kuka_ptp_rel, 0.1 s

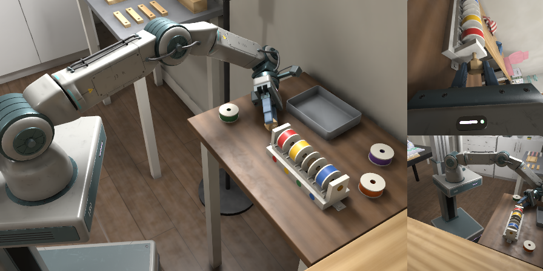R joints -36 77 -8 49 -50 107 -113, 623 153 837, -6 -97 -23, -40 -19 90, 30. Torso joints 460. Camera 437 -685 1591, 1 73 -68, 100 -5 -4

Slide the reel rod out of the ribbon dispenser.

PTP_REL {A1 -0.69, A2 -1.10, A3 0.27, A4 1.24, A5 0.88, A6 -1.18, A7 3.54}
GRIP(20.3)
